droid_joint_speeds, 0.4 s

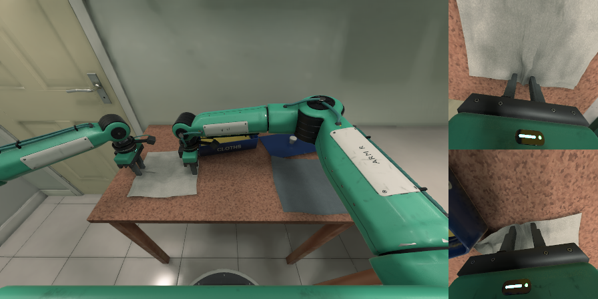R joints 95 1 -101 84 -84 79 -10, 539 123 13, 0 0 -100, -100 -5 0, 32. L joints 83 64 -87 111 86 -88 -42, 531 348 13, 0 0 -100, -100 -2 0, 27. Torso joints 500. Base. Head 0 43. Camera 136 2 496, 73 0 -68, 0 -100 0

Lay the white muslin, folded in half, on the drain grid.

[0.01, -0.01, 0.00, -0.01, 0.00, 0.00, 0.00, 0.87, 0.00, -0.01, 0.00, 0.00, 0.00, -0.01, 0.01, 0.89, -0.001, 0.000, 0.000, 0.000, 0.00, 0.00]
